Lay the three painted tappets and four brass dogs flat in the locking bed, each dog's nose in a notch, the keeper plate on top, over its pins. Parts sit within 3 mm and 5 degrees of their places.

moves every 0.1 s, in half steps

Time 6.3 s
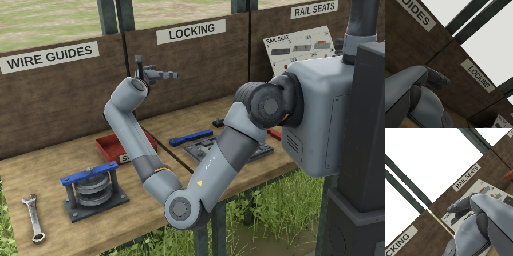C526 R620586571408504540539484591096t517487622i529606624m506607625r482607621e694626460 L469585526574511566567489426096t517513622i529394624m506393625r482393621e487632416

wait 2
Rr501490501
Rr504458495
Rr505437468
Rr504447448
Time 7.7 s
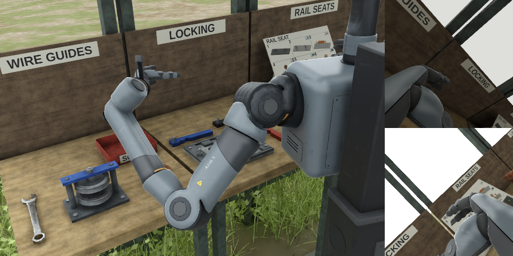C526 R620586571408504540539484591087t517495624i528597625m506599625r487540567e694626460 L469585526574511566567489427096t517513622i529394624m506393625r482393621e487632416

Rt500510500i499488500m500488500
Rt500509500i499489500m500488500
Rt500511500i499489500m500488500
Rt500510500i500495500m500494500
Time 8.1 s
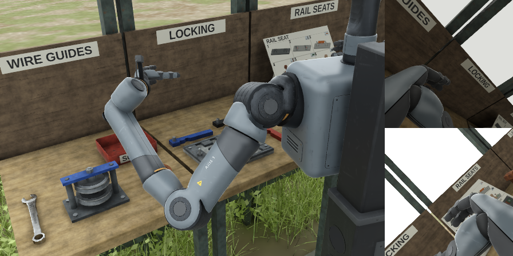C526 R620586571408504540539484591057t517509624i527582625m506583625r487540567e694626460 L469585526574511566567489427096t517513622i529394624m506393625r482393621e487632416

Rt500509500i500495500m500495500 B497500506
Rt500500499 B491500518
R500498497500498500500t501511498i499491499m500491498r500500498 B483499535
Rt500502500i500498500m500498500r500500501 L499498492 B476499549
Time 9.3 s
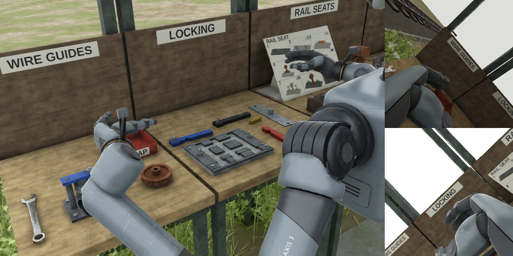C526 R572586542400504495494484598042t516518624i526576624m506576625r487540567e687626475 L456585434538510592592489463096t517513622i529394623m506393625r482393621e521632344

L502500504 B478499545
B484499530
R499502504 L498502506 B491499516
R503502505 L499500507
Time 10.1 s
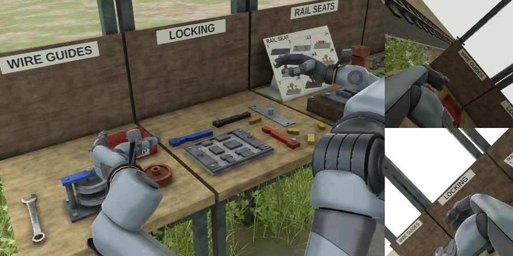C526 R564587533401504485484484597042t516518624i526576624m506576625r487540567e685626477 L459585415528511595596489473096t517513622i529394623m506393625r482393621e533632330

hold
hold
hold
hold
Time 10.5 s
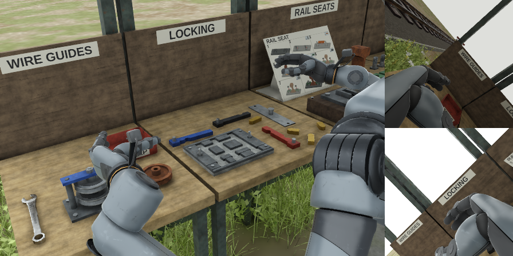C526 R564587533401504485484484597042t516518624i526576624m506576625r487540567e685626477 L459585415528511595596489473096t517513622i529394623m506393625r482393621e533632330

hold
B500500500
R500496503497500503500
R501490506492498509500
R499484510487498515500
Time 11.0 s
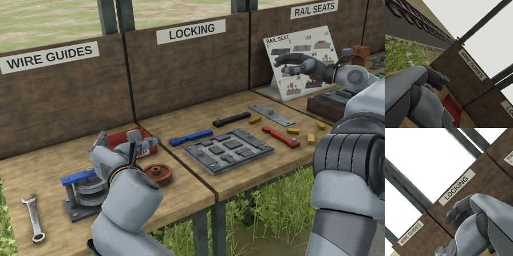C526 R564586533401502485484485598042t516518624i526576624m506576625r487540567e684626477 L459585414528511595596489473096t517513622i529394624m506393625r482393621e533632330

R500478516481498520500e488504511
R501472524475496526500e487504515
R503466531470494532500e483506517
R505464541464496537500e477510518
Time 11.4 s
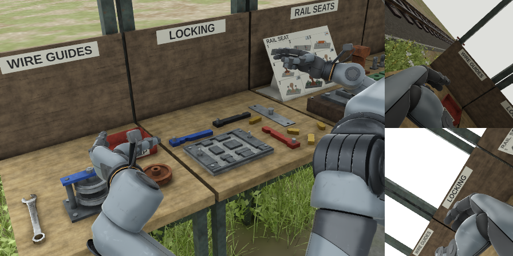C526 R564579538404479483483500598042t517518624i526576624m506576625r487540567e682627480 L459585414528511595596489473096t517513622i529394623m506393625r482393621e533632330

R510464553458496541500e473512519
R513468566453496547500e471512522
R516474578448498550500e468510526
R517486592441498552500e465508526
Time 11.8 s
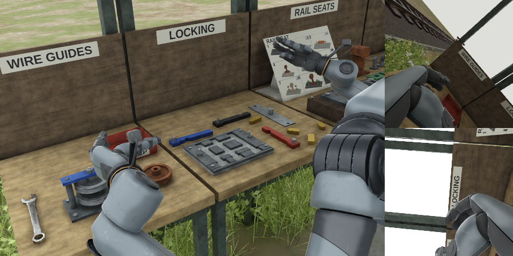C526 R567571550415448492477523594042t517518624i526576624m506576625r487540567e675630485 L459585414528511595596489473096t517513622i529394623m506393625r482393621e533632330

R518498603435500555500
R517518613430502556500
R514536621424502556500e457504532
R505558624417502559500e451504534
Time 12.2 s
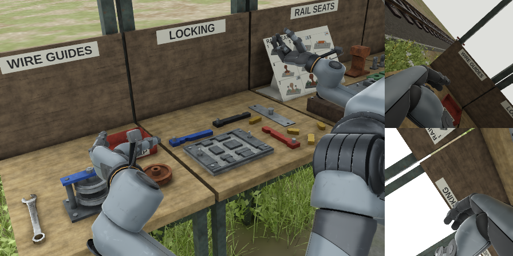C526 R572572578447420530457555571042t517518624i526576624m506576625r487540567e666632491 L459585414528511595596490473096t517513622i529394624m506393625r482393621e533632330

R495582621408504564500
R483604614398506569500
R468622601389508577500e433492543
R460624579388514581500e431486542
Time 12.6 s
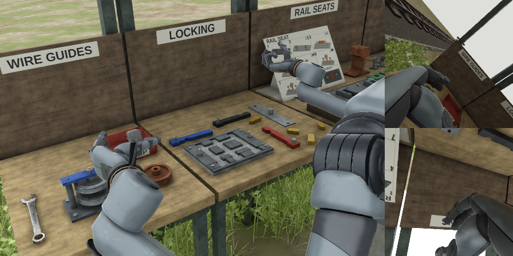C526 R570595604487447584426561528042t517518624i526576624m506576625r487540567e652632499 L459585414528511595596489473096t517513622i529394624m506393625r482393621e533632330

R459610552398518579500e437484538
R462592530410522573500e445482532
R462578515418528570500e447480529
R458566504424532566500e447478526
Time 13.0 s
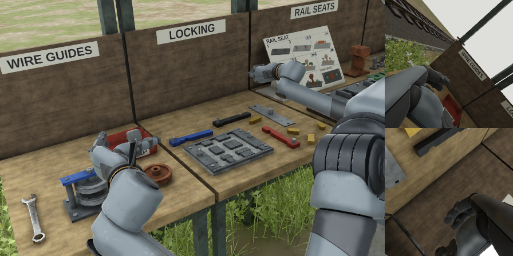C526 R562618613516514598404523512042t517518624i526576624m506576625r487540567e639629506 L459585414528511595596489473096t517513622i529394623m506393625r482393621e533632330

R454558496427532562500e450478523
R452550489431534557500e451476521
R451544480436538551500e453476518
R452534476440538547500e456476515
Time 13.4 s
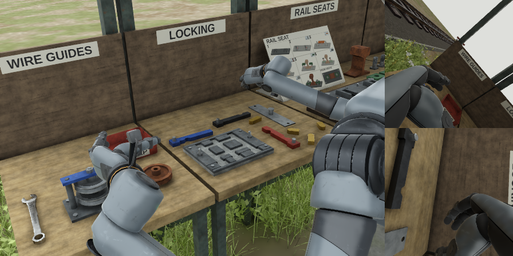C526 R552632609522567571407493535042t517518624i526576624m506576625r487540567e628624511 L459585414528511595596489473096t517513622i529394624m506393625r482393621e533632330

R455526473446538543500e458476512
R456520471449538539500e463476510
R459516471455536532500e465476510
R462510474458534528500e468478510
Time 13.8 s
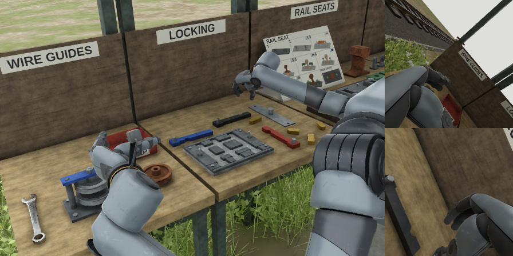C526 R543638602514593535425487564042t517518624i526576624m506576625r487540567e619619513 L459585414528511595596489473096t517513622i529394623m506393625r482393621e533632330

R466506475464532522500e471480507
R472502477469530518500e475482505
R475498479474526515500e479482503
R480500483478520513500e482486503
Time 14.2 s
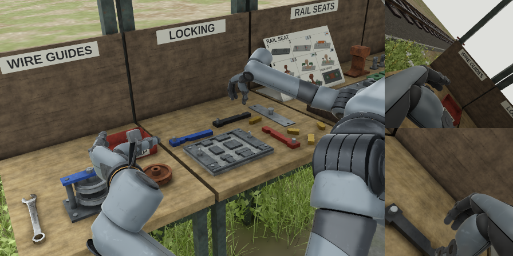C526 R536639596505599510443495582042t517518624i526576624m506576625r487540567e613615514 L459585414528511595596489473096t517513622i529394623m506393625r482393621e533632330

R485500487484516510500e487490503
R491498492488512505500e490492502
R494498495493506502500e493494502
hold
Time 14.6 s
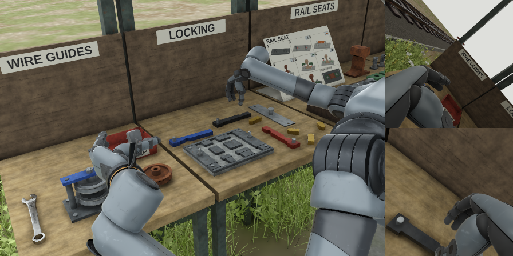C526 R533639594500600500451500587042t517518624i526576624m506576625r487540567e611613515 L459585414528511595596489473096t517513622i529394623m506393625r482393621e533632330

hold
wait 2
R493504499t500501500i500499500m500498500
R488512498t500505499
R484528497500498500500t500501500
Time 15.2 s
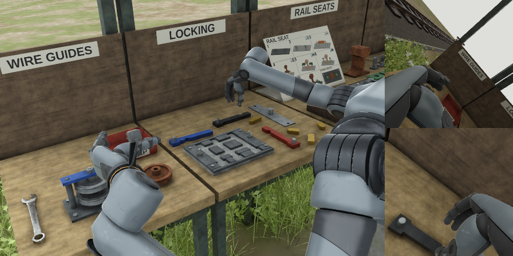C526 R532640593500600500451500587041t517518624i526576624m506575625r487540567e610613515 L459585414528511595596490473096t517513622i529394623m506393625r482393621e533632330

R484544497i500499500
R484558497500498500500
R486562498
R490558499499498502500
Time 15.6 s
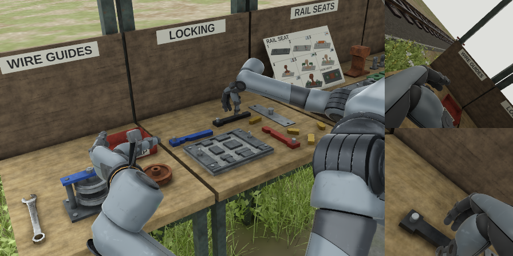C526 R529650593501600500450500586039t516519624i526575624m506574625r487540567e608615512 L459585414528511595596489473096t517513622i529394623m506393625r482393621e533632330

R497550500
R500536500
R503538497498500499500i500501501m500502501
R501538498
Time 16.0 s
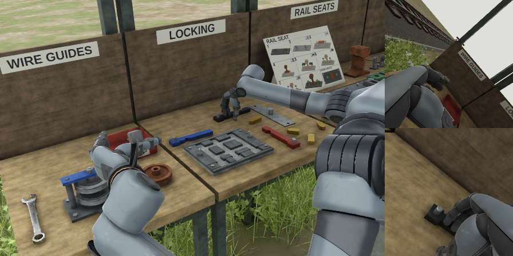C526 R528655593498600502449497586038t516519624i526574624m506573624r487540567e607616511 L460585414528510595596490473096t517513622i529394623m506393625r482393621e533632330

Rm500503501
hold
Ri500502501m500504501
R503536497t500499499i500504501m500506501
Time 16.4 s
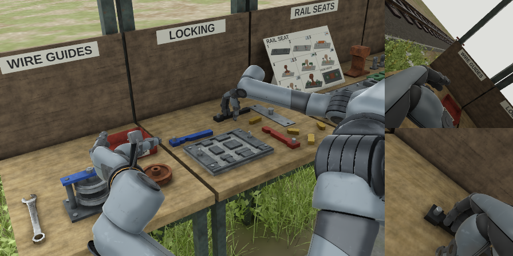C526 R528655593497600503449496586038t516519624i526573624m506572624r487540567e608616511 L460585414528510595596490473096t517513622i529394624m506393625r482393621e533632330

R503528497t500499500i500504502m500507502
R503512497i500505502m500507501
R502480501m500506501
R501446506
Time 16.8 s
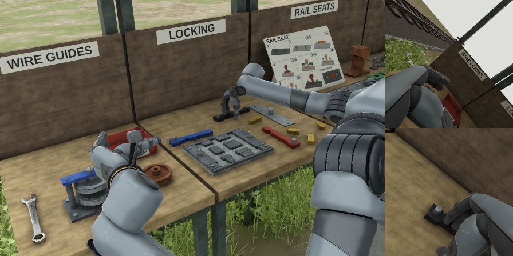C526 R528652593499600500449499586045t516518624i526578626m506579625r487540567e608616512 L459585415528511595596489473096t517513622i529394623m506393625r482393621e533632330

R500426521i500500499m500499500
R506436536500502497500i500498499m500497500
R507472550
R506508555500502500500
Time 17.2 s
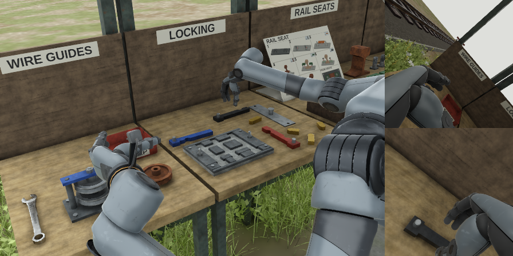C526 R529642602500600500450500586043t516518624i526577625m506577625r487540567e603606515 L459585414528511595596490473096t517513622i529394623m506393625r482393621e533632330

R505538538 L499502504
R503550518
R502544504
R498526499 L500498497
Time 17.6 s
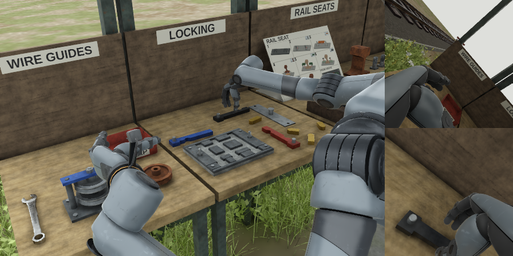C526 R530650605500600500450500587043t516518624i526576625m506577625r487540567e598602515 L459585415528511595596489473096t517513622i529394623m506393625r482393621e533632330

R498514499
hold
hold
hold
R500506500t501503499i500498499m500498499
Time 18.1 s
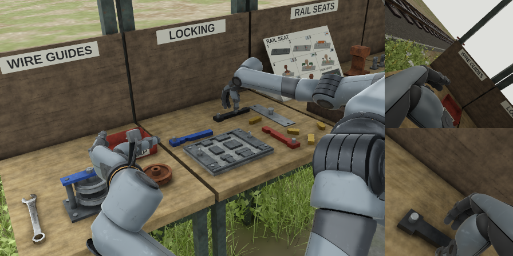C526 R530652605500600500450500587043t516518624i526576625m506577625r487540567e598603514 L459585415528511595596489473096t517513622i529394624m506393625r482393621e532632330

R499514502498496499500t501508499i500496500m500496499r500500498
R497526503t500503500i500499500m500498500r500500499
R496532502501496498500t500499500r500500501
R498528499r500500501
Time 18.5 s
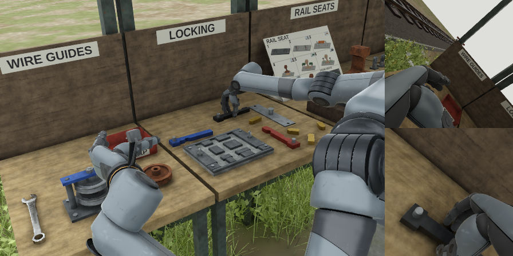C526 R529658606501600500448501585037t517521623i526575625m506574625r487540566e594600513 L459585415528511595596489473096t517513622i529394623m506393625r482393621e532632330

R500516500t500497500
R502510501
hold
hold
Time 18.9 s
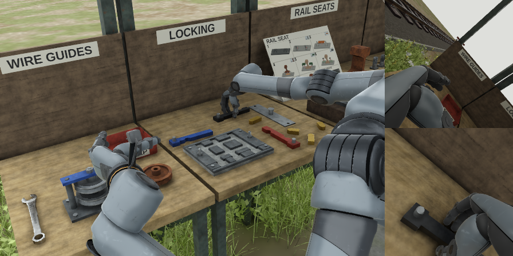C526 R529658606501600500448500585038t517520623i526575625m506574625r487540567e592598512 L459585414528510595596490473096t517513622i529394623m506393625r482393621e532632330

R501502496498500499500t500502501i500497500m500497500
R502494494t500508500i499492500m500491500
R503492497t500512500i499488500m500488500 L502500501
Rt500503500i500496500m500498500
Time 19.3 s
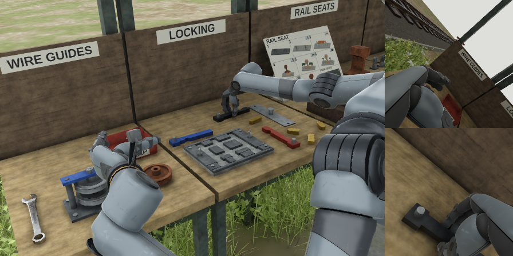C526 R529657605501600500448501585022t517528624i525566625m506566625r487540567e595601513 L459585415528511595596489473096t517513622i529394624m506393625r482393621e532632330

Rt501515496i499493498m500494497r500500499
R500498500500498500500t503527489i499488495m500487493r500500497
Rt504536483i499482493m500482491
Rt504534485r500500497
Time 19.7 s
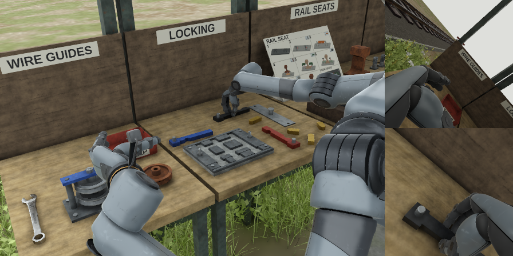C526 R529658605502600499447501585018t517531622i525566624m506566624r487540564e595601513 L459585415528511595596489473096t517513622i529394624m506393625r482393621e533632330

Rt505534485i498481494m500482493r500500497
R500494500r500500497
R500484500t505534484m500482492r500500497
R501470498
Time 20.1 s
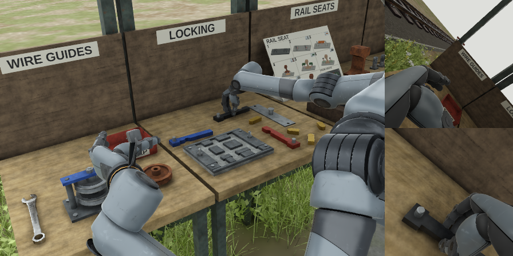C526 R529656605502600499447501585018t516531623i525565624m506565624r487540560e595601513 L459585415528511595596489473096t517513622i529394623m506393625r482393621e533632330

R501440496r500501497
R502418486502494501500
R502428460502474501500
R508456428500454500500t505533484i499482493m500482492r500501498
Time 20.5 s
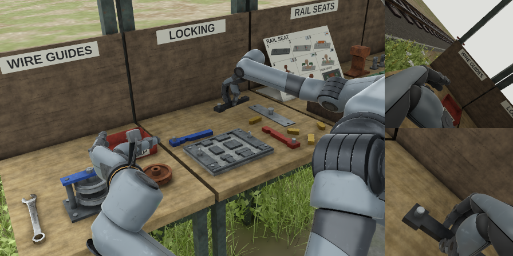C526 R529643599501600500437501577018t516531623i525565625m506565624r487541558e603606515 L459585415528511595596489473096t517513622i529394623m506393625r482393621e533632330

R512480398500434500500
R513490375500420500500
R513496363500412500500
R515494361500410500500
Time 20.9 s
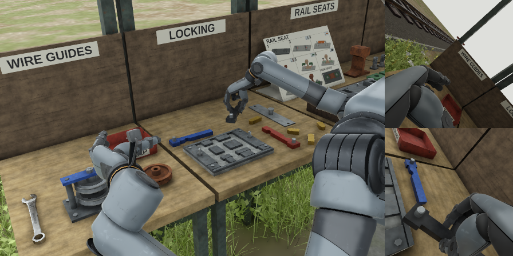C526 R532642573501600502404500529018t516531623i525565624m506565624r487542556e619619513 L459585415528511595596489473096t517513622i529394624m506393625r482393621e533632330

R513496363497410500500
R512496364497410500500
R510498376498418499500
R509500393498428499500
